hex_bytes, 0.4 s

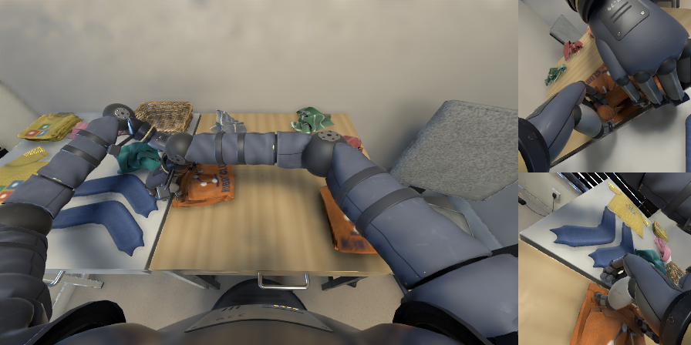R -273 486 283, 2 100 0, -100 2 4, 31, tips 15 24 125, 21 70 125, 4 70 125, -12 70 122, -28 72 109. L -270 486 405, 5 100 0, -100 5 4, 35, tips 15 -24 124, 20 -73 125, 5 -74 125, -12 -70 121, -28 -72 109. Base. Head 0 52. Camera 1326, 0 79 61, 100 0 0

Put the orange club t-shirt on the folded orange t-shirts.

7F084B70971F8087FEAC280080080080080080080080080080080080080080080080587770079D7FC7B3AED80080080080A8277FF7F28337FD800800800800800800800800800800800
